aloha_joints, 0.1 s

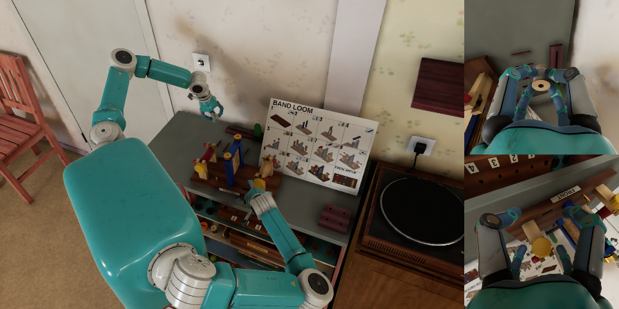R joints 52 36 -67 113 49 -48 15, 407 17 92, 25 67 -70, 23 66 72, 83, tips 0 -48 123, 49 0 123, 0 48 123, -48 0 123. L joints 96 81 -113 98 -86 50 104, 506 439 150, 25 3 -97, 33 94 12, 22, tips 0 16 123, 17 0 122, 0 -20 122, -19 0 122. Torso joints 448. Base. Camera -12 -630 1125, 33 61 -72, 83 -55 -8
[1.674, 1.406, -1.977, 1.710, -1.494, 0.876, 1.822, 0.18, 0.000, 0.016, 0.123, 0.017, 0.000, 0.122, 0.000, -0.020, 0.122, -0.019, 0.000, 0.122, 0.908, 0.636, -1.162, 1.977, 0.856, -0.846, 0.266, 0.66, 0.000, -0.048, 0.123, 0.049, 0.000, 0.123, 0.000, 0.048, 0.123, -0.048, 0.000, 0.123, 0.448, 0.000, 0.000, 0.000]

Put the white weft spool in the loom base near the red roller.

[1.768, 1.443, -1.983, 1.848, -1.530, 0.951, 1.487, 0.06, 0.000, 0.004, 0.116, -0.002, 0.000, 0.113, 0.000, -0.001, 0.112, -0.001, 0.000, 0.113, 0.907, 0.636, -1.162, 1.976, 0.855, -0.845, 0.266, 0.66, 0.000, -0.049, 0.123, 0.049, 0.000, 0.123, 0.000, 0.048, 0.123, -0.048, 0.000, 0.123, 0.448, 0.000, 0.000, 0.000]
